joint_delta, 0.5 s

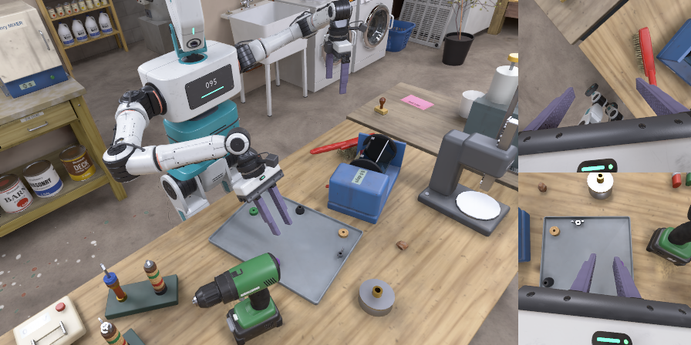R joints 91 39 -84 88 -110 77 52, 637 -202 123, 48 2 -88, -2 -100 -4, 36. L joints 122 72 -94 102 106 -113 89, 387 398 230, 0 0 -100, 83 -56 0, 128. Torso joints 383. Base. Camera 1075 -649 832, -58 51 -64, 71 70 -9

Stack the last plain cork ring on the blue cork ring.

R464317492307466397388500 L500500500500500500499500 B500500500
